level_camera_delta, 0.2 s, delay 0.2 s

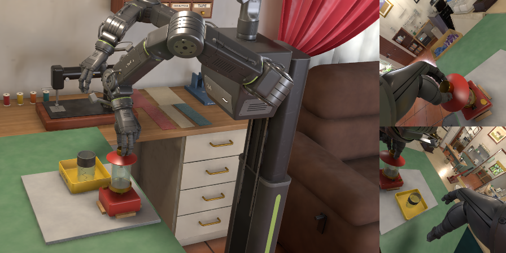R -244 645 1609, 0 100 0, -59 0 -81, 78, tips 13 -6 105, 20 85 105, 5 84 105, -8 34 55, -18 32 50. L -117 726 1349, 0 100 0, -47 0 88, 25, tips 12 -20 105, 19 -58 105, 5 -57 106, -9 -36 47, -18 -35 43. Base. Camera 1793, 5 42 90, 99 -11 0

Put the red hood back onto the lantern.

R500500500500500500501t500501500m500500500r500500500l500500500 L500501500500566500485t502484496i499509498m500507498r500500500l501501501 B500500500
